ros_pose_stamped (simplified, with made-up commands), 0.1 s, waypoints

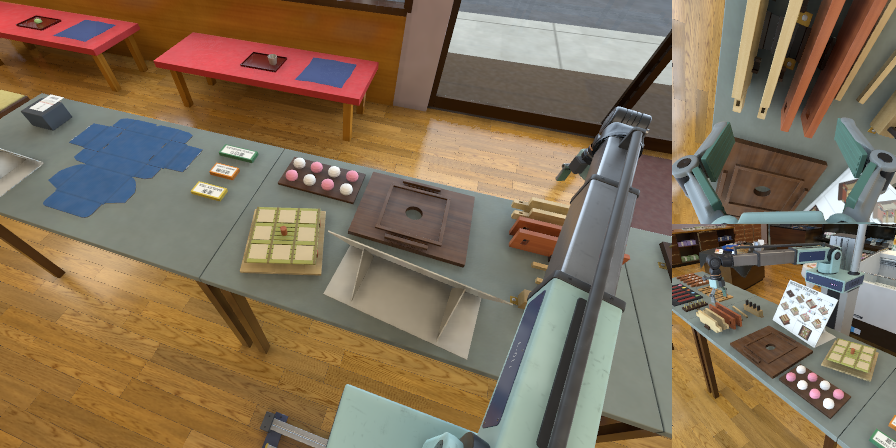R 847 -222 199, 0 0 -100, -93 -37 0, 96. Base. Camera 25 195 886, 57 20 -79, 33 -94 0
pose: {position: {x: 0.8472, y: -0.2223, z: 0.1994}, orientation: {x: 0.827, y: -0.563, z: -0.001, w: 0.000}}
gripper: {position: 0.0960}
base: {forward: 0.0000, left: 0.0000, turn_left: 0.000}

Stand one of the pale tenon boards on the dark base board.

pose: {position: {x: 0.8667, y: -0.2685, z: 0.1624}, orientation: {x: 0.748, y: -0.664, z: -0.001, w: 0.000}}
gripper: {position: 0.0560}
base: {forward: 0.0001, left: -0.0001, turn_left: 0.000}
